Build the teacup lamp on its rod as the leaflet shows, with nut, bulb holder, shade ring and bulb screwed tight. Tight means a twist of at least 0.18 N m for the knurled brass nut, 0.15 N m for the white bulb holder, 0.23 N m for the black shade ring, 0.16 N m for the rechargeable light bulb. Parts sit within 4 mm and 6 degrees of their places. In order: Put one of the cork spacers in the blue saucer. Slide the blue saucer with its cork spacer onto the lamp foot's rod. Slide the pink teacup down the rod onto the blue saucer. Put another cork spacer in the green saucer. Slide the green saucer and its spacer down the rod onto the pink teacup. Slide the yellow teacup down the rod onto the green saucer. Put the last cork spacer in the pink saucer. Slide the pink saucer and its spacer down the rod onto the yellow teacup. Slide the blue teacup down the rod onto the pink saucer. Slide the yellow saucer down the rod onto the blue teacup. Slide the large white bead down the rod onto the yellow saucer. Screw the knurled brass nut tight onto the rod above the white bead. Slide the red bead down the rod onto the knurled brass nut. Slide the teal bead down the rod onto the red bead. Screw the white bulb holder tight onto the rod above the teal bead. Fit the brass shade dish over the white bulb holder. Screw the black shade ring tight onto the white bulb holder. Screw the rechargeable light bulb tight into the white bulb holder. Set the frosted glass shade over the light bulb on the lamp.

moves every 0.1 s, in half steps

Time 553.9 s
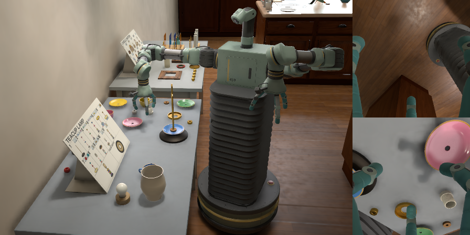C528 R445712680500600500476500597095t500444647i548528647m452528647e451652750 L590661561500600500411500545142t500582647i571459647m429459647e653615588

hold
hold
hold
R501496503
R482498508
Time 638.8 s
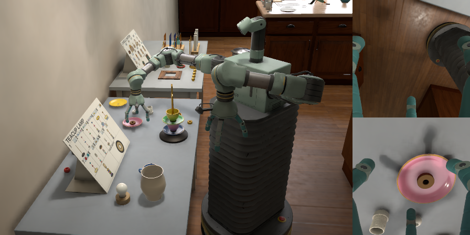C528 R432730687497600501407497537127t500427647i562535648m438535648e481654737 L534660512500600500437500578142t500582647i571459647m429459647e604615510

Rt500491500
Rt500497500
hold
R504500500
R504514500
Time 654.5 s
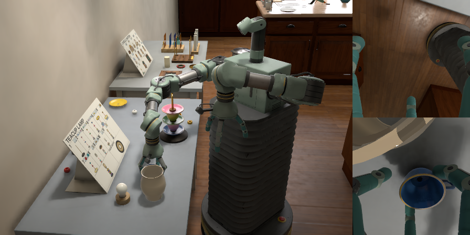C528 R465732559500600500425500566072t500459646i540521646m459521646e473659629 L534661512500600500437500578142t500582647i571459647m429459647e604616510

Ri490497499
hold
hold
hold
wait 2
R500486504
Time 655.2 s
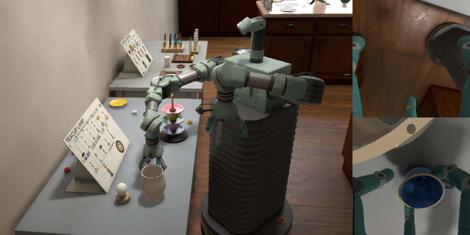C528 R465732559500600500425500566070t500462646i540520646m459519646e473659629 L534660512500600500437500578142t500582647i571459647m429459647e604616510

R502472504
R501456508500502500500
R505442514500506500500
R507426535500516500500e481464531
R511416555500524500500
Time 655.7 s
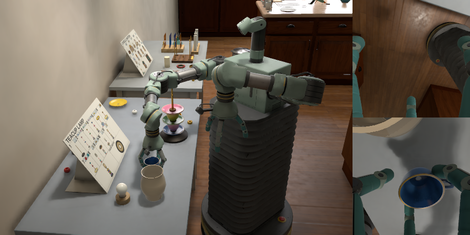C528 R465721563500600500428500570069t500462646i540520646m459519646e471654632 L535660512500600500437500578142t500582647i571459647m429459647e604616510

R514406577500534500500
R517400590500540500500
R520396598500544500500
R522394600500546500500
R522394600502546498500
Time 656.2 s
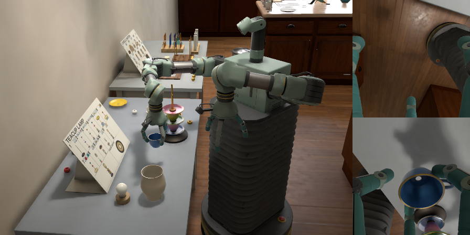C528 R469700582499600499452500588069t500462646i540520646m459519646e463642650 L534660512500600500437500578142t500582647i571459647m429459647e604616510

R520394600502546498500
R520396600502544498500
R520396600500544498500
R522394598500546498500
R522394598502546500500
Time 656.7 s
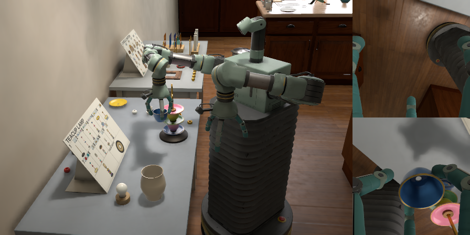C528 R473678602500600499484501599069t500462646i540520646m459519646e462630670 L534660512500600500437500578142t500582647i571459647m429459647e604616510

R522394598502546500500
R520396598502544500500e516454576
R520394598500546498500e520458576
R522396598502546498500
R522402600502546498500
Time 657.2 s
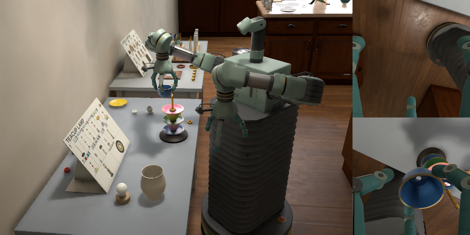C528 R476659621500600499515501599069t500462646i540520646m459519646e465620688 L534660512500600500437500578142t500582647i571459647m429459647e604616510

R523412602502546498500
R521436602500546500500
R522460598500544500500
R519488586502540500500
R516506572502534500500
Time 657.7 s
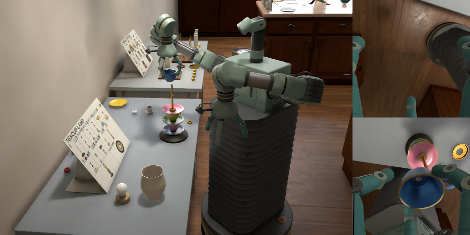C528 R481647644500600499548501588069t500462646i540520646m459519646e471616706 L534660512500600500437500578142t500582647i571459647m429459647e604616510

R512520553502524500500
R509524537500516500500
R506518521500510498500
hold
R504500502
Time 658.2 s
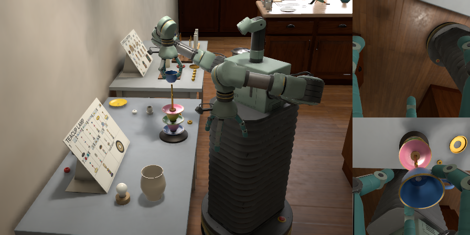C528 R482651650500600500557500582069t500462646i540520646m459519646e472621713 L534660512500600500437500578142t500582647i571459647m429459647e603616510

hold
hold
hold
hold
R504498498
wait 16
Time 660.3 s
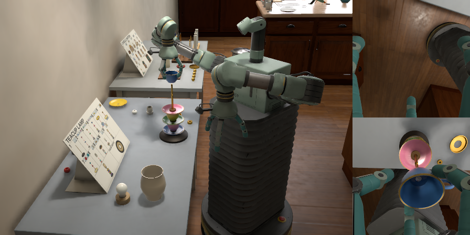C528 R482651650500600500557500582069t500462646i540520646m459519646e472621713 L534660512500600500437500578142t500582647i571459647m429459647e603616510

R502506500
R502516502502502502500
R502522502502504500500
R502522502
R502522500500502500500
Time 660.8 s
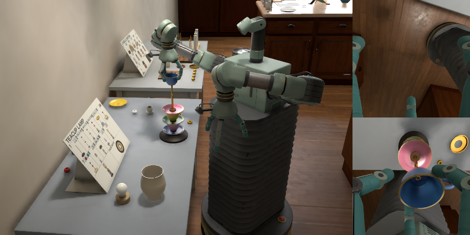C528 R482655650500600501559499581069t500462646i540520646m459519646e471623713 L534660512500600500437500578142t500582647i571459647m429459647e603616510

R502526500
R502534500
R502542500
R502552500
R502560498
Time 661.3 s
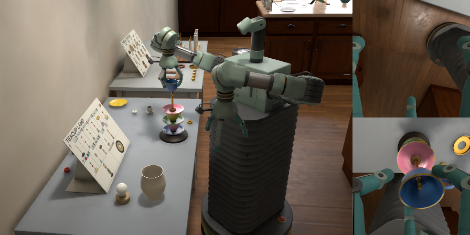C528 R482663650500600501559500581069t500462646i540520646m459519646e470628714 L534660512500600500437500578142t500582647i571459647m429459647e603616510

R502566498509500493500
R500568498517500487500
R500564496528500480500
R498560496532500477500
R500556496536500475500
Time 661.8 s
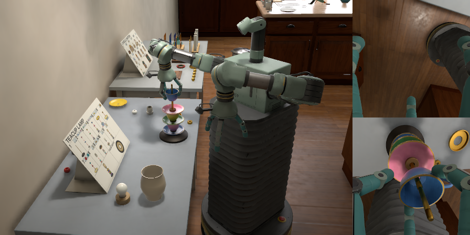C528 R482678649512598517557480579069t500462646i540519646m459519646e466634709 L534660512500600500437500578142t500582647i571459647m429459647e603616510

R500556498534500475500
R502556498528500480500
R502554500517500487500
R502544500
R502532502
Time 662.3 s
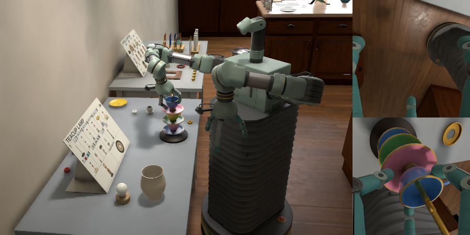C528 R482690649523592531554461575069t500462646i540519646m459519646e463638701 L534660512500600500437500578142t500582647i571459647m429459647e604616510

R502518502
R502510500
R502504500
R502502500
Rt500496501i495501500m506500500
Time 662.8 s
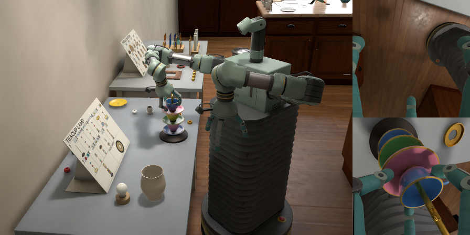C528 R482692649523592531554461575069t500462646i540519646m459519646e463640701 L534660512500600500437500578142t500582647i571459647m429459647e604616510

Rt500489501i502505501m499505501
R502500500t500484500i507508500m494507500
Rt500487500i507507500m493508500
Rt500493500i506505500
Ri503502500m497503500
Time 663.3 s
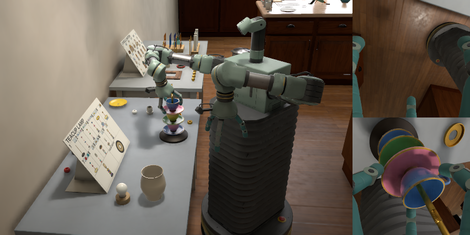C528 R482692649523592531554461575094t500445647i548528647m452528647e463640701 L534660512500600500437500578142t500582647i571459647m429459647e604616510

hold
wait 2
R500474498
R497450494t500496500i503502500m497502500
R484438475t500487500i511506500m489506500
R468440453498500504500t500479500i517510500m483510500
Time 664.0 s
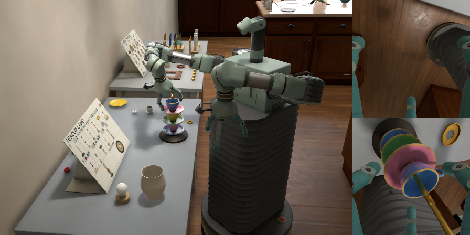C528 R480685647523592531554461575109t500437647i554531647m446531647e463636699 L534660512500600500437500578142t500582647i571459647m429459647e604616510

R446450427494500505500t500481500i517510500m483510500
R431456418491504509500
R418466447493516513500t500495499
R410474492495528518500t500498500
R416482541496538518500t500499500
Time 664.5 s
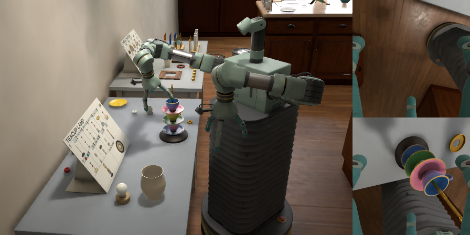C528 R464678636518595525564469570142t500420647i568540647m432540647e463628690 L534661512500600500437500578142t500582647i571459647m429459647e604616510

R424488574496544518500
R430494588498546518500t500501500
R434496593499546516500
R434498591501546516500
R436498591501546516500
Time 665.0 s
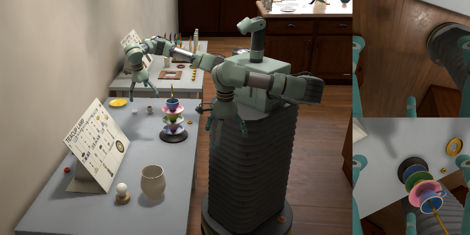C528 R448677654514597518587479544142t500421647i568540647m432540647e467629707 L534660512500600500437500578142t500582647i571459647m429459647e604616510

R436500591501546516500
R436500591499546514500
R436502591499546514500
R434502591497546512500
R434502591497546512500
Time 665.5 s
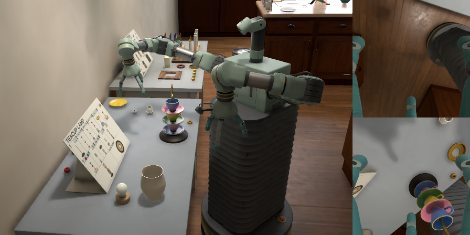C528 R434678674510599513599488512142t500421647i568540647m432540647e471633719 L534660512500600500437500578142t500582647i571459647m429459647e604616510

R436504591497546512500
R436502591497546512500
R436502591497546512500
R436502591497548510500
R436502591497548510500
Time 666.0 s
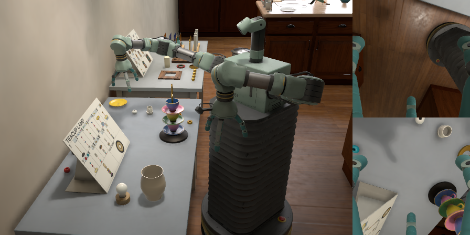C528 R419679693506600507597495477142t500421647i568540647m432540647e474636725 L534660512500600500437500578142t500582647i571459647m429459647e604616510

R436502591497548510500
R436502589495546510500
R441502583495544510500
R445502578495540508500
R452500570496536506500
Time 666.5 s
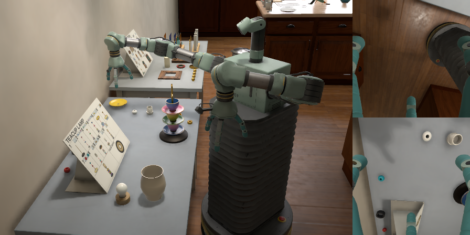C528 R405681711502600501585499447142t500421647i568540647m432540647e472637723 L534660512500600500437500578142t500582647i571459647m429459647e604616510

R459500561498532506500
R475498540
R488498519500510504500
hold
hold
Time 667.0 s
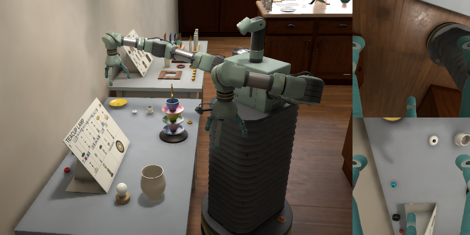C528 R400681718500600500578500437142t500421647i568540647m432540647e469636717 L534660512500600500437500578142t500582647i571459647m429459647e604616510

hold
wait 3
R506494499
hold
hold
R506496499
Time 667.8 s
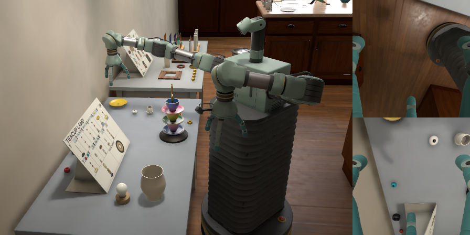C528 R400681718500600500578500437142t500421647i568540647m432540647e469636717 L534660512500600500437500578142t500582647i571459647m429459647e604616510

hold
hold
hold
B498499501
B493494504
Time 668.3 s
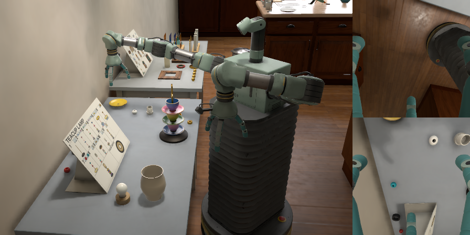C528 R400681717500600500578500437142t500421647i568540647m432540647e470636717 L535661512500600500437500578142t500582647i571459647m429459647e604616510

B486488508
B479481512
B471475515
B465470519
B460466522
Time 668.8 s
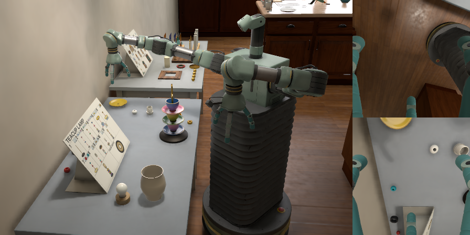C528 R400681726500600500581500442142t500421647i568540647m432540647e469636728 L545660529500600500433500574142t500582647i571459647m429459647e613616527

B455461525
B452458527
B450456529
B448454529
B448454529
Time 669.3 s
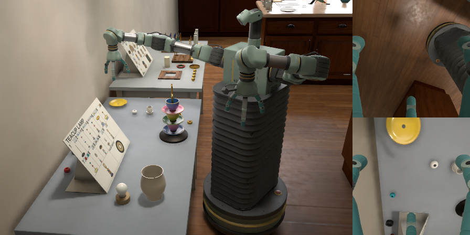C528 R397681740500600500587500451142t500421647i568540647m432540647e466636749 L562660559500600500426500567142t500582647i571459647m429459647e630616564

B449455528
B451457527
B454460526
B458463524
B463468521
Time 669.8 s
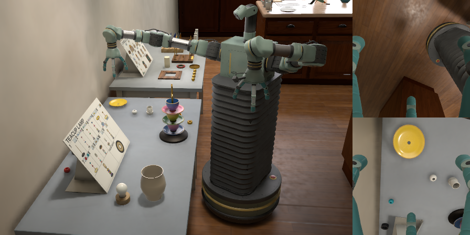C528 R393681754500600500591500459142t500421647i568540647m432540647e461636769 L575660590500600500420500559142t500582647i571459647m429459647e642616602

B469473518
B475479514
B482485510
B490491505
R505496498
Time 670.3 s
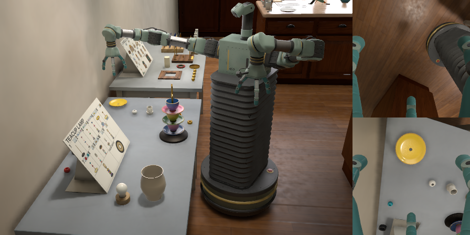C528 R391681759500600500593500463142t500421647i568540647m432540647e458636778 L580660602500600500417500556142t500582647i571459647m429459647e646616620

hold
hold
hold
hold
hold
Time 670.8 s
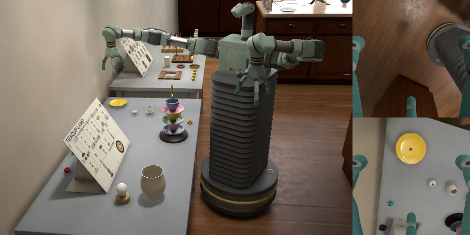C528 R391681759500600500593500463142t500421647i568540647m432540647e458636779 L580660602500600500417500556142t500582647i571459647m429459647e646616620

hold
hold
hold
hold
hold
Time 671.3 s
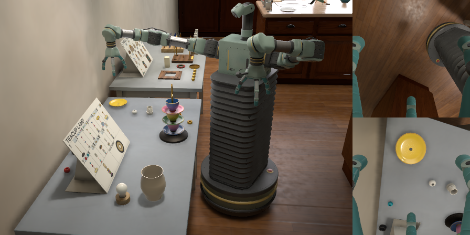C528 R391681758500600500593500463142t500421647i568540647m432540647e458636779 L579660602500600500417500556142t500582647i571459647m429459647e646616620

hold
R504520501
R506546502
R506572502
R506586502
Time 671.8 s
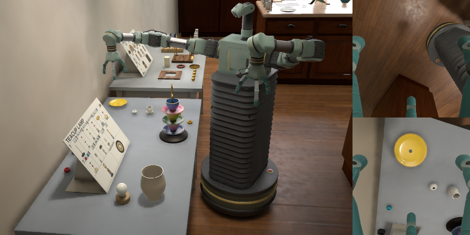C528 R392689759500600500593500463142t500421647i568540647m432540647e458640781 L579660602500600500417500556142t500582647i571459647m429459647e646616620

R505604504
R505618504
R505624504
R505620504
R505606504
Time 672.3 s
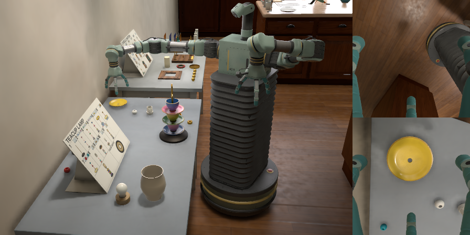C528 R392715759501600500593500463142t500421647i568540647m432540647e457651785 L579660602500600500417500556142t500582647i571459647m429459647e646616620

R505590504
R504576501
R504562501
R504540501
hold
